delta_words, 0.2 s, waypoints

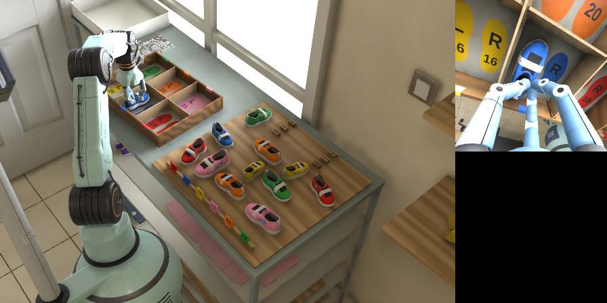R -333 1267 1513, 4 100 0, 63 -2 -77, 1, tips 0 -10 147, 6 5 146, -6 5 146. Base. Camera 2144, 1 71 70, 100 -1 0

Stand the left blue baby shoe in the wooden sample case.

R down 6 tipaway 0 close 1t500511494i489492492m511492493 B500500500
